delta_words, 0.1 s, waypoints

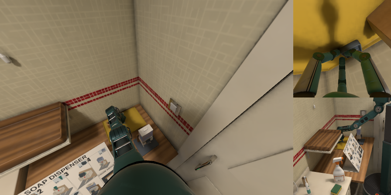R -235 792 504, -13 83 54, -65 -48 59, 14, tips 0 -15 153, 13 8 153, -13 8 153. Base. Camera 818, 0 71 70, 100 0 0

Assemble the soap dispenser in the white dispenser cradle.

R right 0 close 11t500506500i495497500m504497500 B500500500
